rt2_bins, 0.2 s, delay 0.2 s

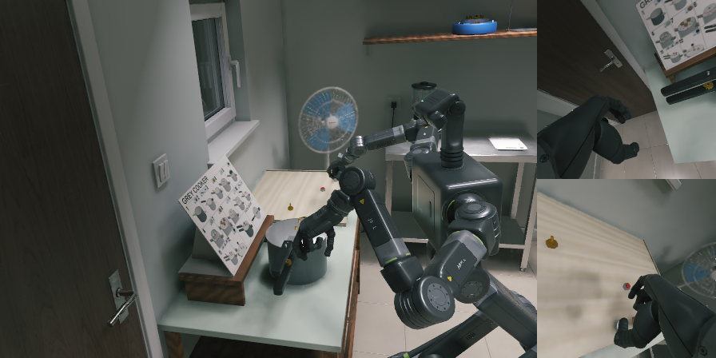R 256 -676 98, 1 -1 -100, 65 -76 1, 23, tips 16 20 106, 17 74 107, 6 44 74, -10 40 66, -21 39 60. L 458 259 305, 0 0 -100, -100 -2 0, 44, tips 15 -17 124, 24 -76 125, 6 -77 126, -10 -41 66, -21 -39 60. Base. Camera 545 1216 911, 2 -93 -38, -100 1 -7

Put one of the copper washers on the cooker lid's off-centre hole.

0 115 96 113 128 128 119 193 128 128 128 128 128 128 128 128 128 128 128 128 128 128 128 128 128 128 128 128 128 138 128 128 128 128 128 128 128 128 128 128 128 128 128 128 128 128 128 128
